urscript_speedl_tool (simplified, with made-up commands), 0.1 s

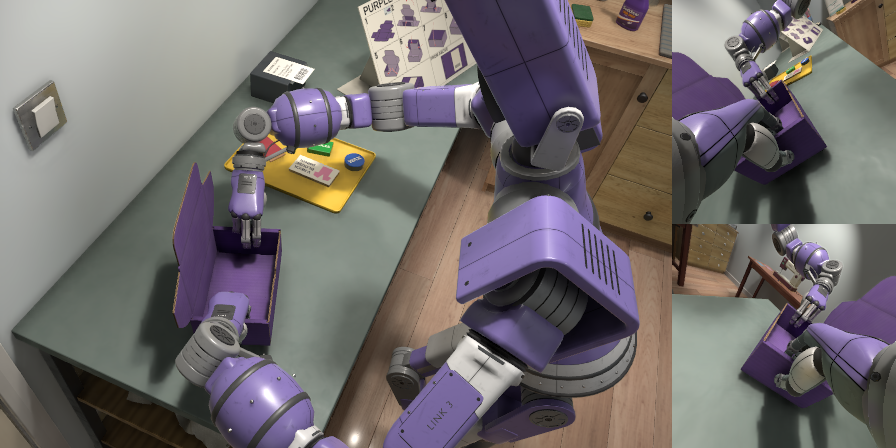R -94 930 770, -1 98 -21, -3 -21 -98, 5, tips 17 39 123, 23 59 124, 6 59 124, -10 43 56. L -100 929 556, 1 98 21, -3 21 -98, 5, tips 16 -38 123, 24 -57 125, 7 -58 124, -10 -44 56. Base. Camera 994, 6 75 66, 100 -8 0

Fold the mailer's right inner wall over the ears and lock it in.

right: speedl(in_tool([0.000, 0.000, 0.000, 0.00, 0.00, 0.00]), a=5)
right: rq_move(255)
right: set_thumb([0.000, 0.000, 0.000])
right: set_index([0.000, 0.000, 0.000])
right: set_middle([0.000, 0.000, 0.000])
right: set_ring([0.000, 0.000, 0.000])
left: speedl(in_tool([0.000, 0.000, 0.000, 0.00, 0.00, 0.00]), a=5)
left: rq_move(255)
left: set_thumb([0.000, 0.000, 0.000])
left: set_index([0.000, 0.000, 0.000])
left: set_middle([0.000, 0.000, 0.000])
left: set_ring([0.000, 0.000, 0.000])
set_base([0.002, -0.103, 0.17])
